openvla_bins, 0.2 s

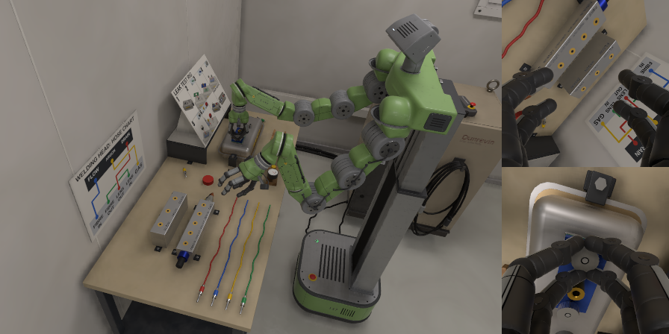R -64 -149 1693, -7 75 66, -100 -2 -8, 0, tips 19 -8 146, 18 7 146, -18 6 147, -18 -5 146. L -72 79 1245, -69 60 40, -60 -16 -79, 64, tips 18 40 147, 18 -40 147, -18 -39 146, -18 39 146. Base. Camera 1136, 7 -75 -66

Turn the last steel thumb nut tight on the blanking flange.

128 128 128 128 128 128 0 128 126 128 128 130 129 128 129 129 128 126 129 128 128 128 128 128 128 130 128 128 128 128 128 128 128 128 128 128 128 128 128 128 128
